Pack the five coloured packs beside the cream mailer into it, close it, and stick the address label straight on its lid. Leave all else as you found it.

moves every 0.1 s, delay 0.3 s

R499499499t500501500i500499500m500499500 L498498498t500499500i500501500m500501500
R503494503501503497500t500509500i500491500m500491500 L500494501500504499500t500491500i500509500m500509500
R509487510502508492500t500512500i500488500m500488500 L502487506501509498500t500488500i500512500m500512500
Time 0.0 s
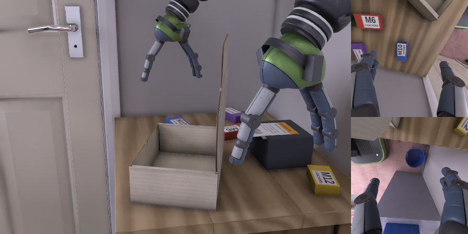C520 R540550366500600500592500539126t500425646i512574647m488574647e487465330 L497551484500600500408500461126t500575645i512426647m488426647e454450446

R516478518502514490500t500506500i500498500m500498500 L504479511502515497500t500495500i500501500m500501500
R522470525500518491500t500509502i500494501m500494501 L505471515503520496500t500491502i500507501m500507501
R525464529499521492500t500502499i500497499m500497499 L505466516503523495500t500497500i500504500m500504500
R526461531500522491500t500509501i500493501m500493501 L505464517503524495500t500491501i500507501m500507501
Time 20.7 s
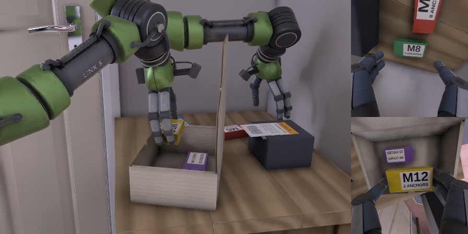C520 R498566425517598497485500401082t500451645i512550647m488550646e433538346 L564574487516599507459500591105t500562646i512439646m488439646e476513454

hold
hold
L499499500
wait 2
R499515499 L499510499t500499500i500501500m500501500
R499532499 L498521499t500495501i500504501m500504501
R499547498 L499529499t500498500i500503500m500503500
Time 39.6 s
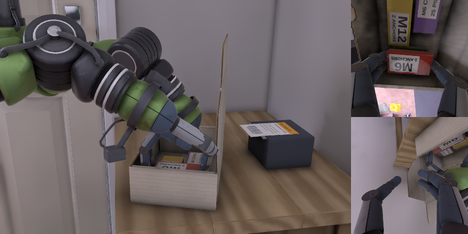C520 R510553374563562547441500580034t500474646i512525647m488525647e394532315 L502582405501600508599500484083t500551645i512450646m488450646e410539446

Lt500504500i500496500m500496500
Lt500505500i500496500m500496500
Lt500503500
Li500499500
hold
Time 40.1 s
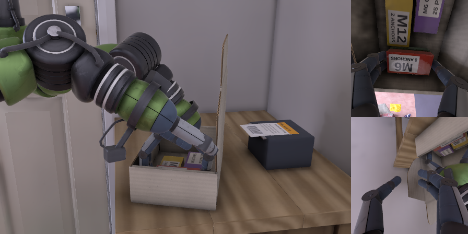C520 R510553374563562547441500580034t500474646i512525647m488525647e394532315 L502583405501600508599500484093t500556645i512445646m488446646e410539446

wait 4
L499500501
hold
hold
L500484501
L500468502500499500500
L499456508499495499500
L497455516499491499500t500503500i500496500m500497500
L496465527497485498500t500505500i500494500m500495500
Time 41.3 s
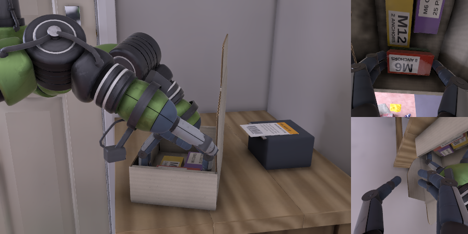C520 R510553374563562547441500580034t500474646i512525647m488525647e394532315 L502581405502600508599500484095t500557645i512445646m488444646e410539446

L495477536497480498500i500495500m500495500
L495487541496477498500
L495491543496475498500
L496493543496475497500
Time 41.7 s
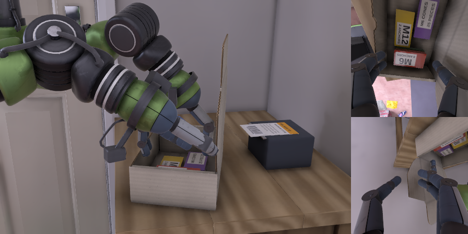C520 R510553374563562547441500580034t500474646i512525647m488525647e394532315 L501567412502600506600498498103t500561645i512440646m488440646e409539446

L496494542496475497500
L497495542496475497500
L498496541496475497500
L499497542497475497500
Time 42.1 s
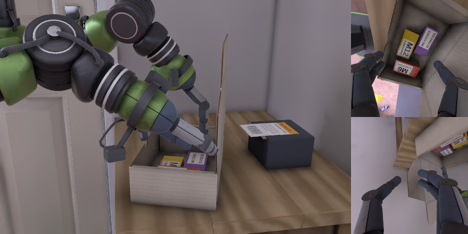C520 R510553374563562547441500580034t500474646i512525647m488525647e394532315 L500565424504600502598496522105t500561645i512439646m488439646e404539448

L500498541497475497500
L501499541497474497500
L501500541497474497500
L502501541498474497500
